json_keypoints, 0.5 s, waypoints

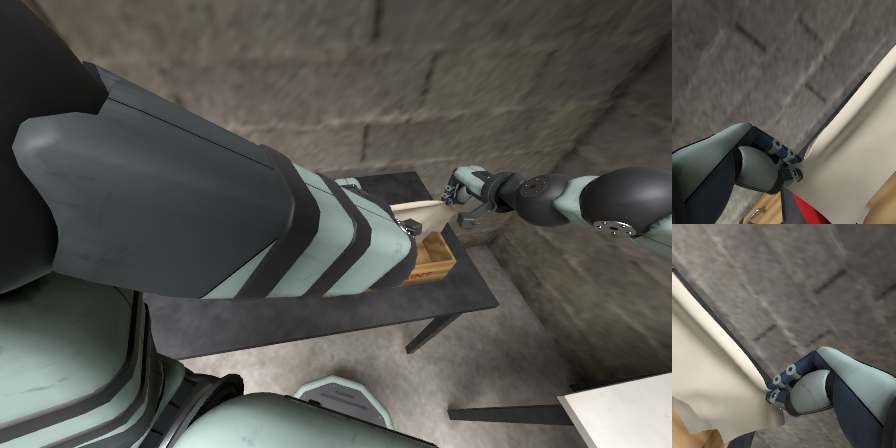R 543 -132 284, 32 12 -94, 86 36 35, 0, tips 13 30 105, 21 38 104, 4 39 105, -10 38 103. L 456 77 282, 32 15 -94, -86 -37 -35, 0, tips 12 -28 105, 21 -40 105, 3 -41 106, -10 -38 102. Base. Camera 129 18 622, 63 16 -76, 25 -97 0
{"right": {"points": [504.1, -147.0, 396.9, 534.3, -135.7, 280.9, 551.6, -128.4, 287.8], "thumb": [13.1, 30.4, 104.7], "index": [20.6, 38.3, 104.3], "middle": [4.4, 39.3, 104.6], "ring": [-10.4, 37.7, 102.6]}, "left": {"points": [417.9, 59.3, 394.9, 447.3, 73.4, 279.0, 464.5, 80.8, 286.0], "thumb": [12.3, -28.3, 104.9], "index": [21.0, -40.0, 104.9], "middle": [2.7, -41.0, 106.5], "ring": [-10.4, -38.2, 102.5]}, "base": [0.0, 0.0, 0.000]}

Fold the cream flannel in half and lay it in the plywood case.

{"right": {"points": [496.9, -146.3, 341.5, 520.1, -138.4, 223.6, 537.7, -130.8, 229.3], "thumb": [14.7, 46.5, 98.7], "index": [16.1, 29.7, 100.1], "middle": [3.7, 36.3, 102.9], "ring": [-10.4, 37.6, 102.6]}, "left": {"points": [409.1, 59.0, 339.9, 431.3, 70.2, 222.1, 449.0, 77.7, 227.9], "thumb": [14.3, -46.3, 98.8], "index": [16.7, -30.5, 100.7], "middle": [3.8, -34.8, 102.7], "ring": [-10.4, -38.1, 102.4]}, "base": [-0.1, 0.2, 0.000]}
